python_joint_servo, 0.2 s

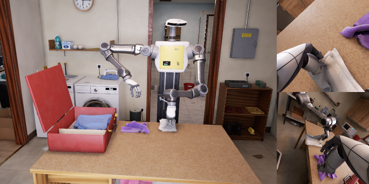R joints 6 96 -53 140 35 -13 22, 386 -306 212, 9 11 -99, 57 81 14, 44, tips 14 21 134, 25 81 135, 6 81 135, -12 81 132. L joints 35 7 -53 84 19 -89 61, 565 -31 50, -37 0 -93, -93 0 37, 0, tips 18 -46 133, 25 -62 136, 6 -60 135, -11 -55 132. Torso joints 873. Base. Camera 2141 -136 729, -96 -8 -27, -9 100 1
right.servo_j([0.112, 1.674, -0.929, 2.451, 0.611, -0.220, 0.382])
right.gripper.move(0.044)
right.move_thumb(0.014, 0.021, 0.134)
right.move_index(0.025, 0.081, 0.135)
right.move_middle(0.006, 0.081, 0.135)
right.move_ring(-0.012, 0.081, 0.132)
left.servo_j([0.610, 0.130, -0.932, 1.465, 0.336, -1.554, 1.064])
left.gripper.move(0.000)
left.move_thumb(0.018, -0.046, 0.133)
left.move_index(0.025, -0.062, 0.136)
left.move_middle(0.006, -0.060, 0.135)
left.move_ring(-0.011, -0.055, 0.132)
torso.move(0.873)
base.move(0.000, 0.000, 0.000)

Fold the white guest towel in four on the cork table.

right.move_ring(-0.012, 0.082, 0.132)
left.servo_j([0.628, 0.119, -0.926, 1.407, 0.360, -1.531, 1.045])
left.move_thumb(0.023, -0.083, 0.112)
left.move_index(0.021, -0.036, 0.124)
left.move_middle(0.006, -0.047, 0.129)
